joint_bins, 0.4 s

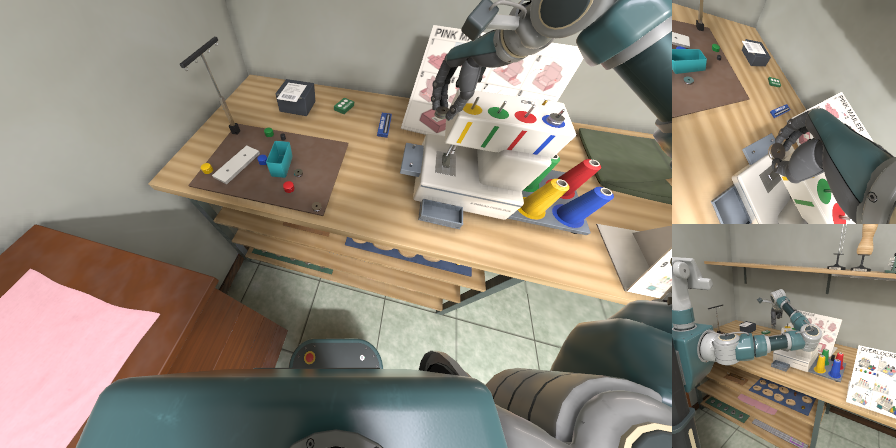R joints 92 63 -68 107 80 -79 27, 554 -224 277, 1 0 -100, 96 27 1, 19, tips 15 28 125, 24 63 126, 7 60 126, -10 43 56, -22 42 51. Torso joints 636. Base. Head 0 59. Camera 121 -5 542, 52 0 -86, 0 -100 0

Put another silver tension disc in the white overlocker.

138 145 132 88 149 121 75 10 128 128 128 128 128 128 128 128 128 128 128 128 128 128 128 128 128 128 128 128 128
